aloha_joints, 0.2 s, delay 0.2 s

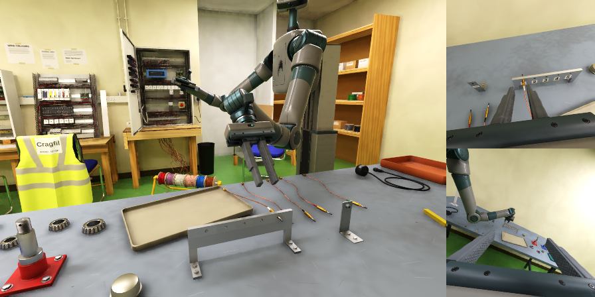R joints 44 25 -21 85 -64 82 -79, 636 -72 392, -12 99 -10, 94 15 32, 128. L joints 18 16 37 97 142 94 49, 422 755 128, -14 71 -69, 98 19 0, 30. Torso joints 826. Camera 582 1255 327, -11 -97 -23, -99 11 -2
[0.310, 0.282, 0.653, 1.701, 2.483, 1.635, 0.856, 0.24, 0.771, 0.438, -0.369, 1.488, -1.109, 1.431, -1.371, 1.00, 0.826]

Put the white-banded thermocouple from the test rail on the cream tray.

[0.310, 0.303, 0.677, 1.609, 2.503, 1.558, 0.886, 0.24, 0.771, 0.438, -0.369, 1.488, -1.109, 1.431, -1.371, 1.00, 0.826]
